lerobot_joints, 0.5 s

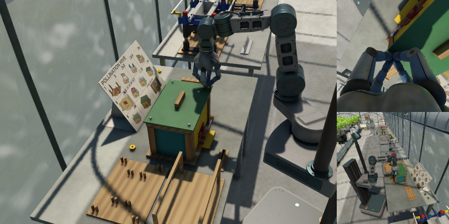R joints 25 -56 6 100 1 74 8, 511 107 210, 0 0 -100, 92 38 0, 8, tips 0 -14 153, 14 0 154, 0 14 154, -14 0 154. Torso joints 585. Base. Camera -288 1087 1061, 58 -53 -62, -71 -70 -7
{"j1.pos": 25.3, "j2.pos": -56.2, "j3.pos": 6.3, "j4.pos": 100.0, "j5.pos": 0.5, "j6.pos": 73.8, "j7.pos": 7.9, "grip.pos": 5, "thumb_x.pos": 0.0, "thumb_y.pos": -13.7, "thumb_z.pos": 153.3, "index_x.pos": 13.7, "index_y.pos": 0.0, "index_z.pos": 153.9, "middle_x.pos": 0.0, "middle_y.pos": 13.6, "middle_z.pos": 154.1, "ring_x.pos": -13.5, "ring_y.pos": 0.0, "ring_z.pos": 153.7, "t1.pos": 584.7, "forward.pos": 0.0, "left.pos": 0.0, "turn_left.pos": 0.0}

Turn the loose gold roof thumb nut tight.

{"j1.pos": 20.1, "j2.pos": -48.9, "j3.pos": 3.7, "j4.pos": 103.6, "j5.pos": -0.5, "j6.pos": 72.6, "j7.pos": 71.8, "grip.pos": 0, "thumb_x.pos": 0.0, "thumb_y.pos": 6.5, "thumb_z.pos": 139.7, "index_x.pos": -19.3, "index_y.pos": 0.0, "index_z.pos": 128.8, "middle_x.pos": 0.0, "middle_y.pos": -19.4, "middle_z.pos": 128.1, "ring_x.pos": 18.4, "ring_y.pos": 0.0, "ring_z.pos": 128.7, "t1.pos": 584.7, "forward.pos": 0.0, "left.pos": 0.0, "turn_left.pos": 0.0}
